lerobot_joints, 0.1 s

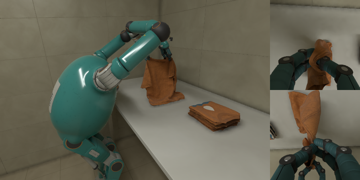R joints 151 50 -72 113 102 -98 7, 420 -5 315, 48 0 -88, 0 100 0, 0, tips 0 -3 146, 12 6 147, -12 4 147. L joints 148 39 -88 76 -79 87 -23, 582 -21 296, 40 0 -92, -1 -100 -1, 0, tips 0 6 146, 12 -6 147, -12 -5 147. Torso joints 376. Base. Camera -102 -993 490, 36 87 -34, 91 -40 -5
{"right_j1.pos": 150.5, "right_j2.pos": 49.8, "right_j3.pos": -71.9, "right_j4.pos": 112.8, "right_j5.pos": 102.0, "right_j6.pos": -97.9, "right_j7.pos": 6.8, "right_grip.pos": 0, "right_thumb_x.pos": 0.0, "right_thumb_y.pos": -2.7, "right_thumb_z.pos": 145.9, "right_index_x.pos": 11.5, "right_index_y.pos": 5.8, "right_index_z.pos": 147.0, "right_middle_x.pos": -11.5, "right_middle_y.pos": 4.4, "right_middle_z.pos": 146.7, "left_j1.pos": 148.3, "left_j2.pos": 39.2, "left_j3.pos": -87.6, "left_j4.pos": 75.8, "left_j5.pos": -79.2, "left_j6.pos": 87.5, "left_j7.pos": -22.6, "left_grip.pos": 0, "left_thumb_x.pos": 0.0, "left_thumb_y.pos": 6.4, "left_thumb_z.pos": 146.3, "left_index_x.pos": 11.5, "left_index_y.pos": -5.9, "left_index_z.pos": 147.3, "left_middle_x.pos": -11.5, "left_middle_y.pos": -5.4, "left_middle_z.pos": 146.9, "t1.pos": 375.6, "forward.pos": 0.0, "left.pos": 0.0, "turn_left.pos": 0.0}

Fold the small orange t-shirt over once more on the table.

{"right_j1.pos": 150.3, "right_j2.pos": 48.3, "right_j3.pos": -72.2, "right_j4.pos": 112.4, "right_j5.pos": 101.6, "right_j6.pos": -97.5, "right_j7.pos": 7.8, "right_grip.pos": 0, "right_thumb_x.pos": 0.0, "right_thumb_y.pos": 23.2, "right_thumb_z.pos": 129.3, "right_index_x.pos": 11.5, "right_index_y.pos": -15.1, "right_index_z.pos": 136.1, "right_middle_x.pos": -11.5, "right_middle_y.pos": -15.7, "right_middle_z.pos": 136.0, "left_j1.pos": 147.6, "left_j2.pos": 40.3, "left_j3.pos": -87.6, "left_j4.pos": 77.0, "left_j5.pos": -79.1, "left_j6.pos": 87.3, "left_j7.pos": -22.7, "left_grip.pos": 0, "left_thumb_x.pos": 0.0, "left_thumb_y.pos": -21.1, "left_thumb_z.pos": 129.3, "left_index_x.pos": 11.5, "left_index_y.pos": 15.8, "left_index_z.pos": 136.0, "left_middle_x.pos": -11.5, "left_middle_y.pos": 15.2, "left_middle_z.pos": 135.5, "t1.pos": 375.5, "forward.pos": -0.1, "left.pos": 0.0, "turn_left.pos": 0.0}
